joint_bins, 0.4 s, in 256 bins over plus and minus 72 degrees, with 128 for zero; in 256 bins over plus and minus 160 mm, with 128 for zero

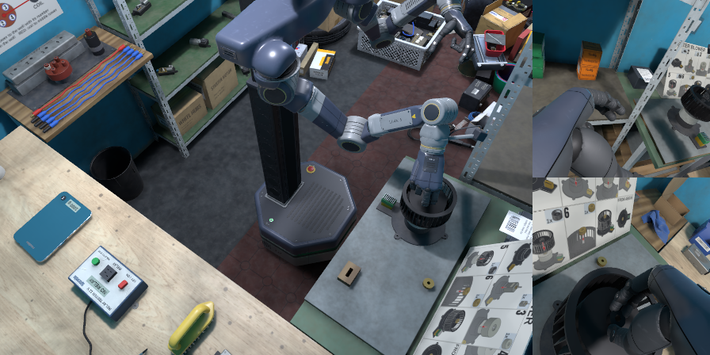R joints -24 52 16 81 -54 -111 56, 563 -203 1065, 7 2 -100, 31 -95 1, 14, tips 15 32 124, 24 61 126, 6 62 125, -10 43 56, -22 42 51. L joints 77 43 -39 112 93 -94 32, 403 248 1156, -2 -82 -57, -100 2 1, 80, tips 15 1 125, 24 -94 125, 6 -94 125, -10 -40 66, -21 -39 59. Torso joints 639. Base. Camera 635 -886 2060, -40 41 -82, 80 59 -10

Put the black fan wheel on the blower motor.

125 126 133 128 126 132 129 0 128 127 128 128 128 128 128 128 128 128 128 128 128 128 128 128 128 128 128 128 128 128 213 128 128 128 128 128 128 128 128 128 128 128 128 128 128 128 128 128 128 128
